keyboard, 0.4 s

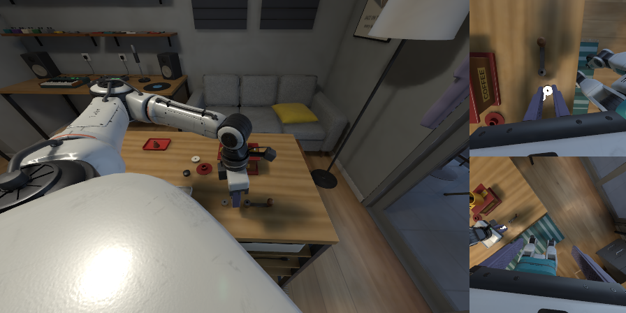R 247 71 92, 0 100 0, 68 0 -73, 128. L 2 441 283, 0 100 0, 14 0 -99, 22. Base. Head 47 42. Camera 506, 0 67 74, 100 0 0

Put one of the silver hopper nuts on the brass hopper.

L> a13 r41 w58 q43 x22
